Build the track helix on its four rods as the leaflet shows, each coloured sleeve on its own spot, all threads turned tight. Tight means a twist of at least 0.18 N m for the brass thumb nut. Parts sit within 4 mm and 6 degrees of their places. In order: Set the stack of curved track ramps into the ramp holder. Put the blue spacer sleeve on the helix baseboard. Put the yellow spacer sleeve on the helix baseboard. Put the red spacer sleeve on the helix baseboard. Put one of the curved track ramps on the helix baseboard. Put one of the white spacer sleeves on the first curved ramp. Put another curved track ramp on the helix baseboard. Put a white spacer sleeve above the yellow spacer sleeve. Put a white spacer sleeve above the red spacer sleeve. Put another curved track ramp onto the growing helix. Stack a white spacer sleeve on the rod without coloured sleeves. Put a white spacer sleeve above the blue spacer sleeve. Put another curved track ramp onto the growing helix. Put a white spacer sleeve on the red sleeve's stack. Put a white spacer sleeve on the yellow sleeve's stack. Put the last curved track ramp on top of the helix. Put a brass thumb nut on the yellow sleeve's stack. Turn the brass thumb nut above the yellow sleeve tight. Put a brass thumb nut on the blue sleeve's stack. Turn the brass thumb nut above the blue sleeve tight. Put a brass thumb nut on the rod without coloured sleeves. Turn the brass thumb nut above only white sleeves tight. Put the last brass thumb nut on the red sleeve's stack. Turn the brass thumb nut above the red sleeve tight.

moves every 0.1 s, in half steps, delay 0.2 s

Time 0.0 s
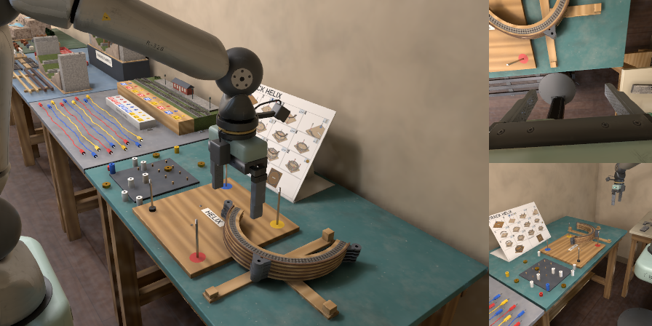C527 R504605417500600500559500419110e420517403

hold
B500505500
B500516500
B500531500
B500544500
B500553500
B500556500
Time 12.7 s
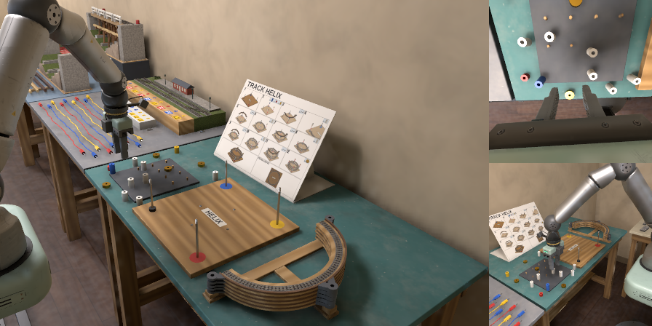C527 R408652559500600500565500424038e395538489

R465530533
R487526515
hold
R500502500
hold
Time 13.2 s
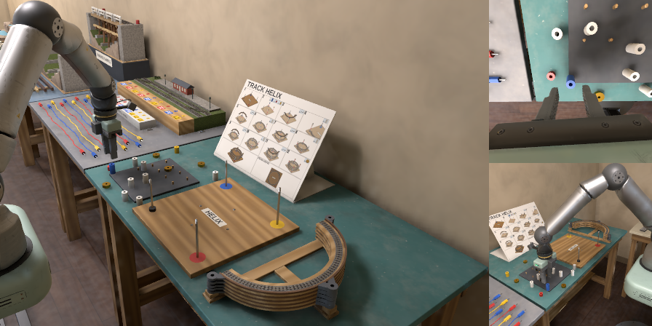C527 R399658568500600500566500425038e392544497

hold
hold
hold
R501500499
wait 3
R500516500
R499532499
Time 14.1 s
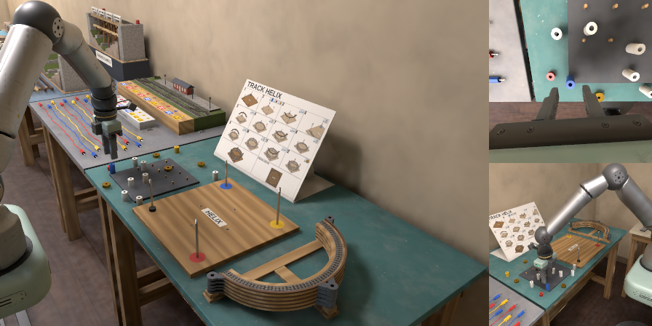C527 R399658568500600500566500425038e392544497

R500538500
R500536500
R500532500
R500526500
R500514500
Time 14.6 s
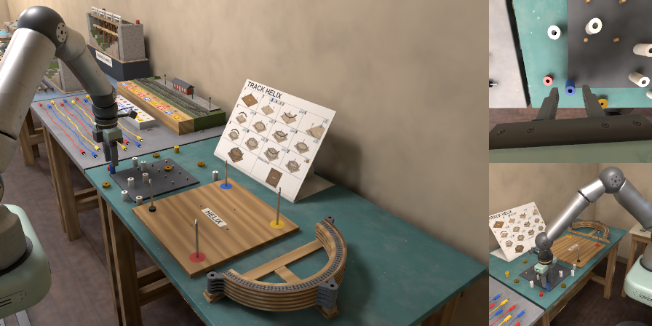C527 R399666568500600500566500425038e393547500

hold
hold
R500500500500500500462
hold
hold
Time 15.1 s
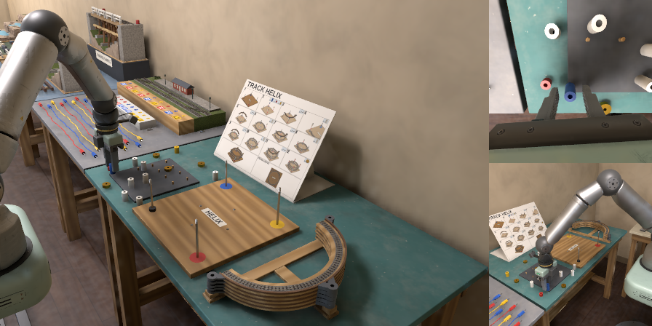C527 R399669568500600500566500425036e393549502

hold
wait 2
R501478499
R507454498
R529440494
R560440489
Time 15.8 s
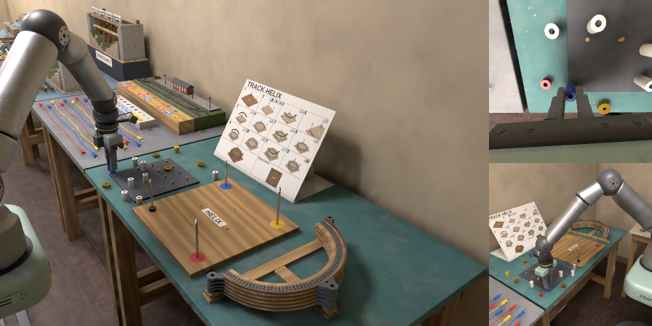C527 R400666568500600500566500425016e393547499

R590452483
R608466478
R615472476
R618472476
R618472476
